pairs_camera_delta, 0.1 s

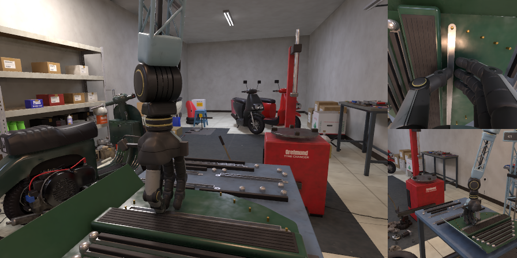R -74 174 545, 1 98 18, 28 -18 94, 4, tips 0 -12 176, 30 16 176, 0 15 178, -30 16 176. Camera 1142, -2 -98 -18

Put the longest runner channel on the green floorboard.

position x=-1 y=+3 z=-3 rotation rx=-0.1 ry=+0.0 rz=+0.0 grip=+22 thumb thumb_x=+0 thumb_y=-22 thumb_z=+6 index index_x=+0 index_y=+0 index_z=+1 middle middle_x=+0 middle_y=-1 middle_z=+0 ring ring_x=+0 ring_y=-1 ring_z=+1
